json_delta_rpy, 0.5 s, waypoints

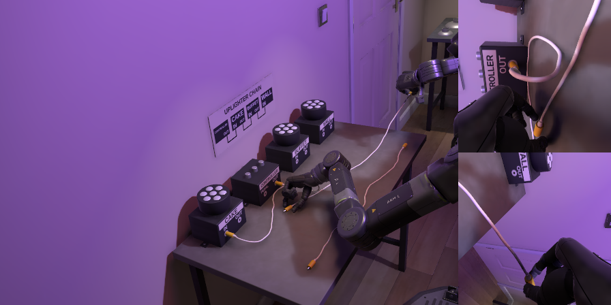R 391 -517 181, -1 -71 -70, 100 -1 0, 2, tips 16 34 125, 16 58 127, 6 44 66, -10 42 58, -22 41 53. L 591 158 13, 20 69 -70, -96 28 0, 15, tips 15 -26 125, 15 -68 126, 7 -43 74, -10 -40 66, -21 -39 60. Base. Camera -81 1257 962, 56 -68 -48, -81 -56 -14

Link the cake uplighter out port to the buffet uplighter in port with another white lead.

{"right": {"position": {"x": -0.3, "y": -0.1, "z": 0.2}, "grip": 0.00, "thumb": {"thumb_x": 0.8, "thumb_y": 9.1, "thumb_z": -1.9}, "index": {"index_x": 1.3, "index_y": -9.6, "index_z": -2.9}, "middle": {"middle_x": 0.0, "middle_y": -0.1, "middle_z": 0.0}, "ring": {"ring_x": -0.1, "ring_y": 0.0, "ring_z": 0.0}, "little": {"little_x": -0.2, "little_y": 0.0, "little_z": -0.6}}, "left": {"position": {"x": -0.5, "y": 0.0, "z": -2.3}, "rotation": {"roll": 0.0, "pitch": -0.1, "yaw": 0.0}, "grip": 0.05, "thumb": {"thumb_x": 0.3, "thumb_y": -6.1, "thumb_z": -0.1}, "index": {"index_x": 0.7, "index_y": 7.0, "index_z": 0.0}, "middle": {"middle_x": -0.1, "middle_y": -0.1, "middle_z": 0.2}, "ring": {"ring_x": -0.1, "ring_y": 0.1, "ring_z": 0.0}, "little": {"little_x": -0.1, "little_y": -0.5, "little_z": -0.5}}, "base": {"forward": -0.2, "left": 0.0, "turn_left": 0.0}}
